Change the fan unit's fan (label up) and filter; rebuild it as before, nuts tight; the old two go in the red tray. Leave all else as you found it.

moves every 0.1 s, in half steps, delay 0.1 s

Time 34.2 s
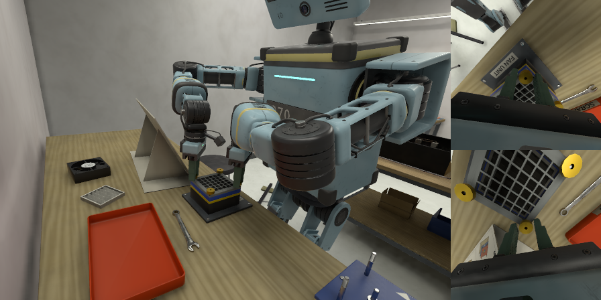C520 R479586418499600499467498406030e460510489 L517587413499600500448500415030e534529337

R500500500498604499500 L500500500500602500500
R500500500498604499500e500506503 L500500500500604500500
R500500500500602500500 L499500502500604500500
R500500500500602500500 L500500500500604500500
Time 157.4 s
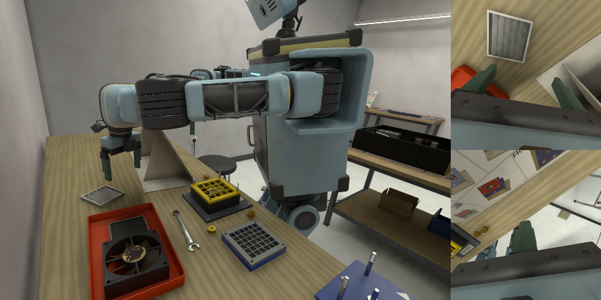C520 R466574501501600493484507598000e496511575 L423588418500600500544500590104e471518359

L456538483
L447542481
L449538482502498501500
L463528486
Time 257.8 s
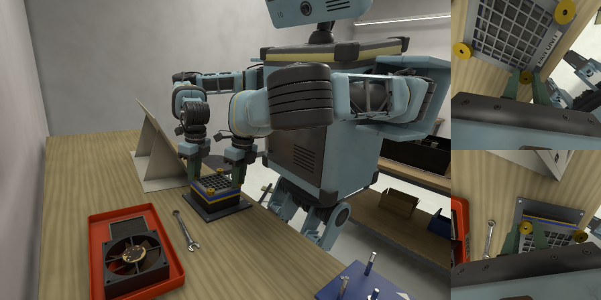C520 R479587418500600500556500583023e459520491 L517588413500600501571500570024e529509340

R498500499500504500490
hold
hold
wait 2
R498500499500502500514 L500500500500502500513
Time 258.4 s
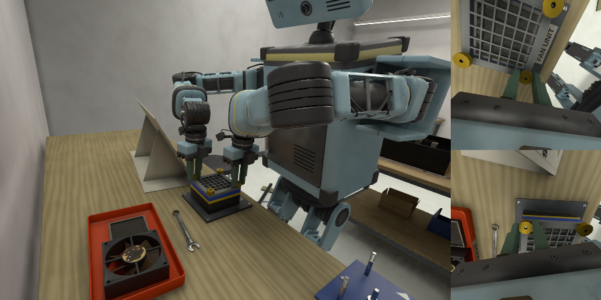C520 R479587418499600499562501578023e459520491 L517588413500600500577500564024e529508340

hold
hold
hold
hold
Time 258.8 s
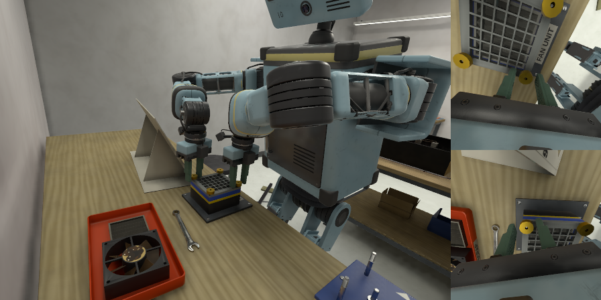C520 R479587417499600499563501578037e459520491 L517588413500600500578500563037e529508340

hold
R500494500 L498494499
R502486501 L501486498
R498470506 L505470496
R495456514500500500533 L511456491500500500533
R489440525 L522440484
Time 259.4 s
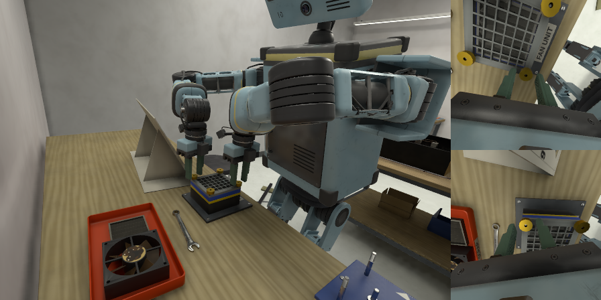C520 R479583418499600499563501578037e459517493 L518583412500600501578500563037e531505338

R487430535 L531430478
R484422545e501454553 L537422473
R482422551e504452555 L541422468
R483428547 L540430470
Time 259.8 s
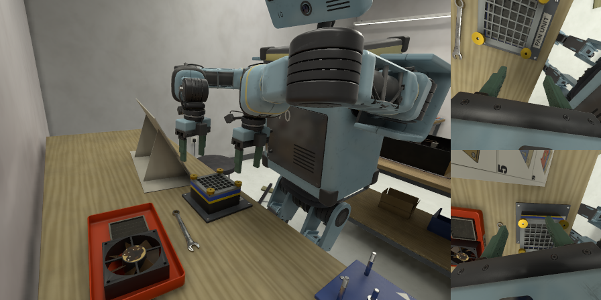C520 R476569425499600499563501578070e459511501 L523570408500600500578500563070e535497333

R486442537 L532442474e534460473
R489460525 L520458483e526468482
R494476515 L513476489
R497490508 L506490495
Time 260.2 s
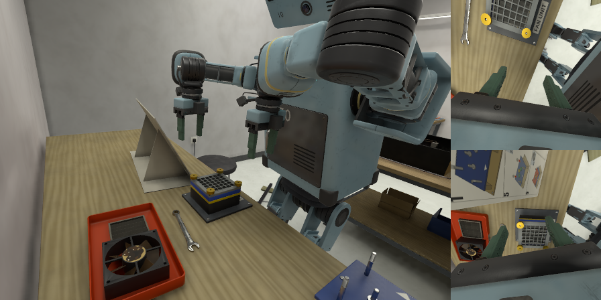C520 R473556434499600499563502578070e461504510 L530557402499600500578500563070e542488327

hold
hold
hold
hold
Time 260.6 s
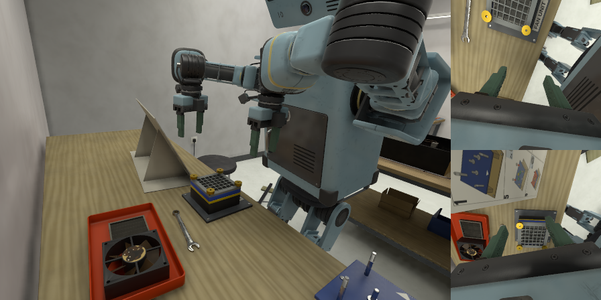C520 R473555435499600499563501578070e461503511 L531555401500600500578500563070e543487326

hold
hold
hold
hold
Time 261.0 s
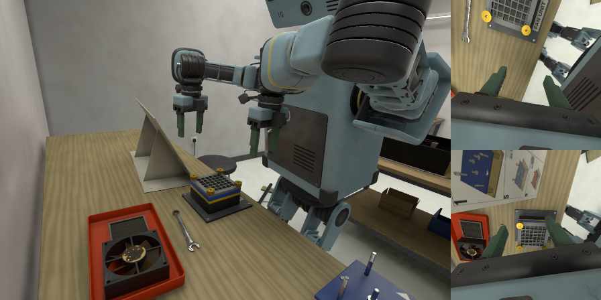C520 R473555435499600499563501578070e461503511 L531555401500600500578500563070e543487326

hold
hold
hold
hold
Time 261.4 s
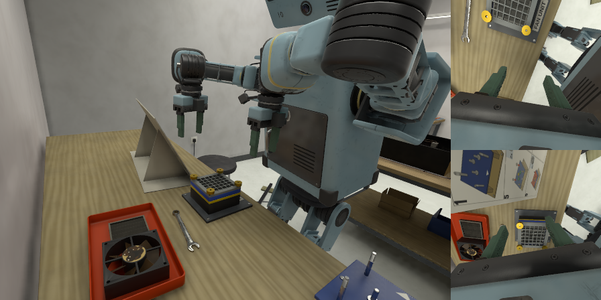C520 R473555435499600499563501578070e461503511 L531555401500600500578500563070e543487326

done
